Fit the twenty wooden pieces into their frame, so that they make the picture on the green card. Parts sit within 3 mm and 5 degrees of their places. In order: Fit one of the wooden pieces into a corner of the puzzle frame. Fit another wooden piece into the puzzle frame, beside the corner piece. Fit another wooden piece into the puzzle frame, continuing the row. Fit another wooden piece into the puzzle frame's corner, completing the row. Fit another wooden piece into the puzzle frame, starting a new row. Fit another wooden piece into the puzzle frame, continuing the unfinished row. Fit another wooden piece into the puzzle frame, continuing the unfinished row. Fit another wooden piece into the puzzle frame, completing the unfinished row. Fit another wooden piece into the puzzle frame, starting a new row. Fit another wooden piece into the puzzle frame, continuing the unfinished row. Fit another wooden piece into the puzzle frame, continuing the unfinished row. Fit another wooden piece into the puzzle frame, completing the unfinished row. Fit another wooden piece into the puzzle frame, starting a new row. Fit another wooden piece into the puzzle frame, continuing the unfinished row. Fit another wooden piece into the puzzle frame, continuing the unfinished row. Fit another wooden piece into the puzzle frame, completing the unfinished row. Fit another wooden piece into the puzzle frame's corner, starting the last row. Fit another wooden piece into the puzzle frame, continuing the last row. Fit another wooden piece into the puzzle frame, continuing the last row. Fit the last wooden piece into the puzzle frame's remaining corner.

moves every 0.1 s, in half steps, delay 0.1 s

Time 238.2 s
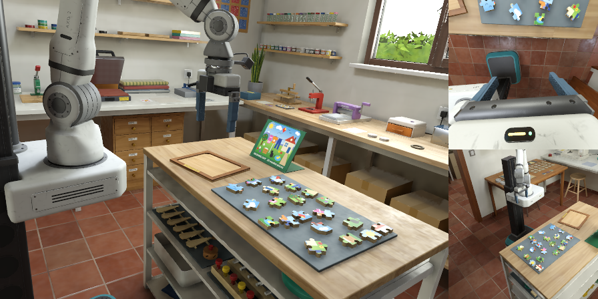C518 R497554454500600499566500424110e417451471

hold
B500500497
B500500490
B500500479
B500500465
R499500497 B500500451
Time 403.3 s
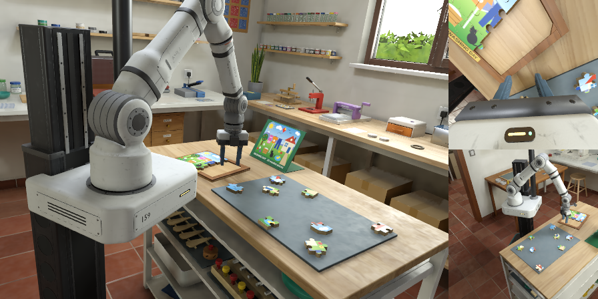C518 R515615540500600500594500533049e484479499

R521504383500428500500
R517508401498442499500
R513514430498458499500
R507518454498472499500
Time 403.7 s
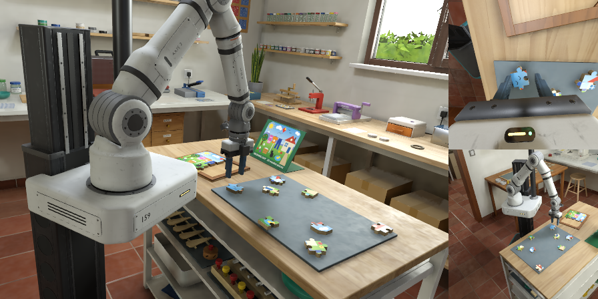C518 R518616520500600500572500570049e488475489

R505518478498486499500
R501512494
R500506500500500500500
hold
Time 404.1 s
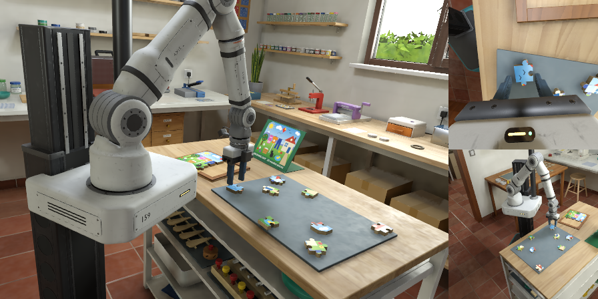C518 R519619517500600500567500574049e490476489

hold
hold
R501510503
R501520503
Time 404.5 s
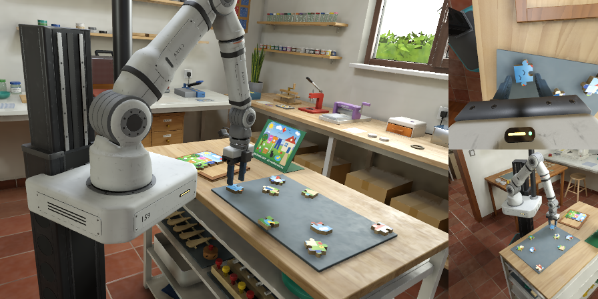C518 R519620517500600500567500574049e491477490

R501524503
R499520502
R498514499
R500508500
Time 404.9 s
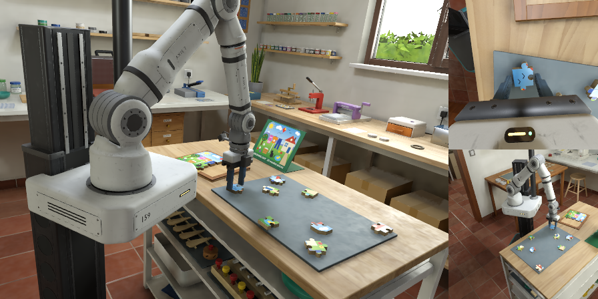C518 R519624517500600500567500574049e493480492

R500504500
R500502500
hold
R500500500500500500460
R500500500500500500460
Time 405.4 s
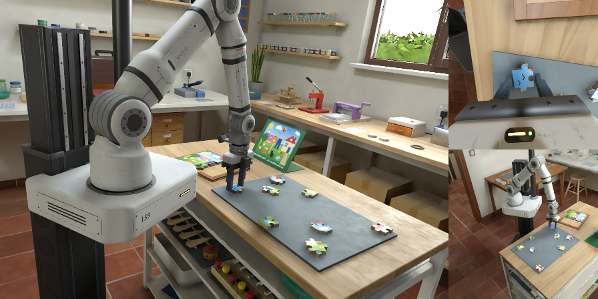C518 R519625517500600500567500574049e493480492

R500500500500500500460
R500500500500500500490
R500500500500500500490
R500500500500500500490
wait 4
R500486500
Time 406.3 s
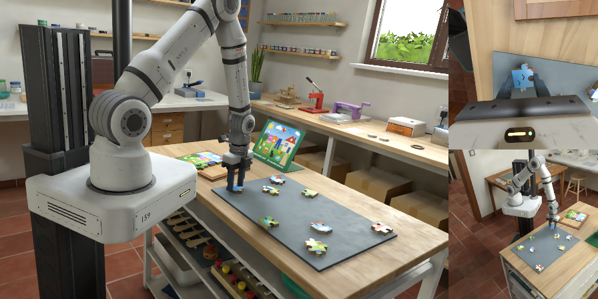C518 R519625517500600500567500574043e493480492

R499470502500502500500
R498460513500520500500
R496462530500542500500
R496468552500568500500
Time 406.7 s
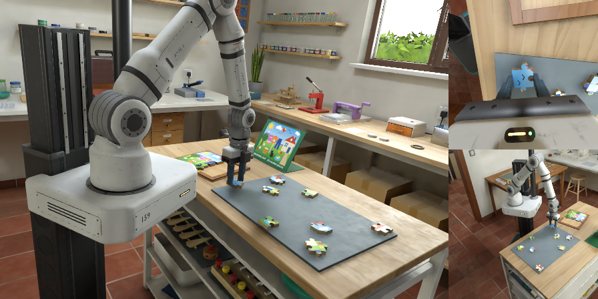C518 R519618520500600500577500564043e489476490

R494478564499588502500
R493488571499600502500
R494496573500604500500
R493498575500606500500
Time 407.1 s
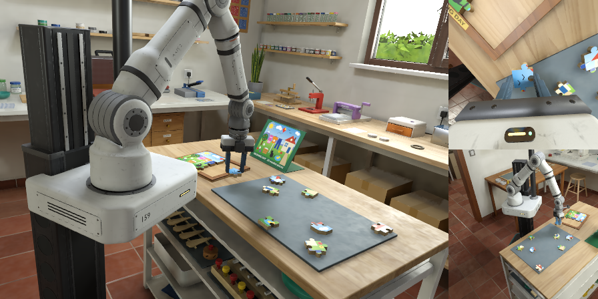C518 R518615534500600500600500502043e486478496

R492498574500606500500
R493500575500606500500
R494500573500606500500
R493500572500608500500
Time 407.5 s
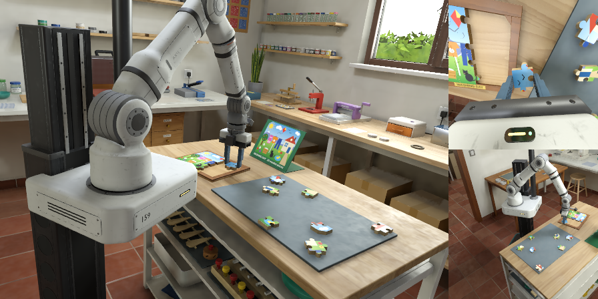C518 R517615549500600499574500433043e484483503

R493500572500608500500
R493500572501606498500
R493502571501606498500
R493502571503606499500
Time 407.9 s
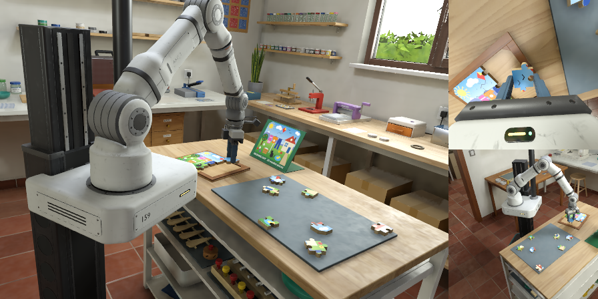C518 R516615564500600499508499400043e482489510

R493504571502604501500
R494508564500594500500
R495512554500580500500
R496518538500560500500
